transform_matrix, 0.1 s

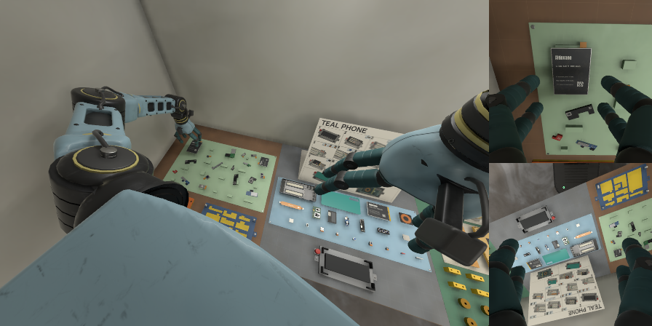R 280 -54 488, 0 0 -100, 0 100 0, 112, tips 19 -66 131, 19 66 131, -19 66 131, -19 -66 131. L 387 599 76, 0 0 -100, 35 -94 0, 68, tips 19 42 131, 19 -42 132, -19 -42 132, -19 42 131. Base. Camera 109 44 718, 43 32 -84, 60 -80 0
right matrix: -1.000 0.000 -0.002 0.280 0.000 1.000 -0.001 -0.054 0.002 -0.001 -1.000 0.488; gripper: 0.112; thumb: 0.019 -0.066 0.131; index: 0.019 0.066 0.131; middle: -0.019 0.066 0.131; ring: -0.019 -0.066 0.131
left matrix: 0.937 0.349 0.004 0.387 0.349 -0.937 0.001 0.599 0.004 0.000 -1.000 0.076; gripper: 0.068; thumb: 0.019 0.042 0.131; index: 0.019 -0.042 0.132; middle: -0.019 -0.042 0.132; ring: -0.019 0.042 0.131
base: 0.000 0.000 0.000

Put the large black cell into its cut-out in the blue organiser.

right matrix: -1.000 0.000 -0.001 0.280 0.000 1.000 0.000 -0.054 0.001 0.000 -1.000 0.488
left matrix: 0.937 0.349 0.003 0.393 0.349 -0.937 0.002 0.602 0.004 -0.001 -1.000 0.050; ring: -0.019 0.043 0.131
